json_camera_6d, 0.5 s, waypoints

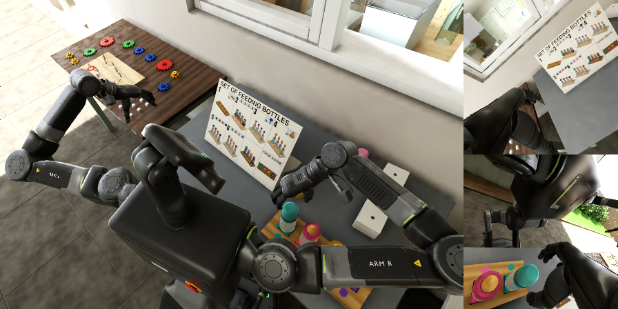R 185 144 809, 10 58 81, -99 17 0, 68, tips 15 5 124, 24 88 125, 6 89 125, -10 41 63, -22 40 57. L -341 -160 999, 10 58 81, -72 60 -34, 96, tips 15 12 123, 21 -106 124, 4 -106 125, -13 -107 122, -28 -104 102. Base. Camera 974, -10 -58 -81
{"right": {"position": [0.185, 0.144, 0.809], "rotation": [0.138, 0.794, -0.592, -0.986, 0.168, -0.004], "gripper": 0.068, "thumb": [0.015, 0.005, 0.124], "index": [0.024, 0.088, 0.125], "middle": [0.006, 0.089, 0.125], "ring": [-0.010, 0.041, 0.063], "little": [-0.022, 0.040, 0.057]}, "left": {"position": [-0.341, -0.160, 0.999], "rotation": [0.683, 0.547, -0.483, -0.723, 0.602, -0.341], "gripper": 0.096, "thumb": [0.015, 0.012, 0.123], "index": [0.021, -0.106, 0.124], "middle": [0.004, -0.106, 0.125], "ring": [-0.013, -0.107, 0.122], "little": [-0.028, -0.104, 0.102]}, "base": [0.000, 0.000, 0.000]}

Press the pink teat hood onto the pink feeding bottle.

{"right": {"position": [0.275, 0.082, 0.843], "rotation": [-0.591, 0.685, -0.426, -0.801, -0.437, 0.408], "gripper": 0.068, "thumb": [0.015, 0.004, 0.124], "index": [0.024, 0.088, 0.125], "middle": [0.006, 0.089, 0.125], "ring": [-0.010, 0.040, 0.065], "little": [-0.021, 0.040, 0.059]}, "left": {"position": [-0.340, -0.160, 1.000], "rotation": [0.688, 0.540, -0.484, -0.717, 0.609, -0.340], "gripper": 0.096, "thumb": [0.015, 0.012, 0.123], "index": [0.021, -0.106, 0.124], "middle": [0.004, -0.106, 0.125], "ring": [-0.013, -0.107, 0.122], "little": [-0.028, -0.104, 0.102]}, "base": [0.000, 0.000, 0.000]}
